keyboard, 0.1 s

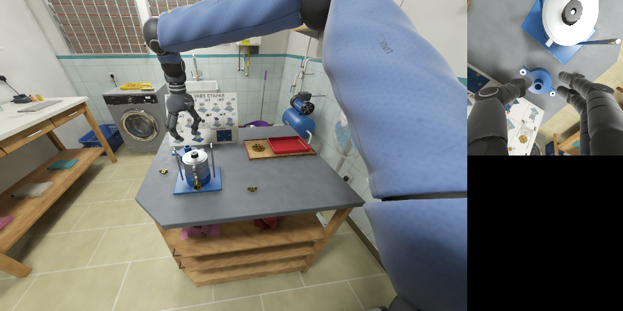R -210 326 619, -1 100 1, -73 0 -68, 47, tips 0 -36 177, 15 34 178, -15 34 178. Base. Head -12 36. Camera 506, 0 59 81, 100 0 0

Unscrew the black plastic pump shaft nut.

> d5 r6 s11 e10 x1
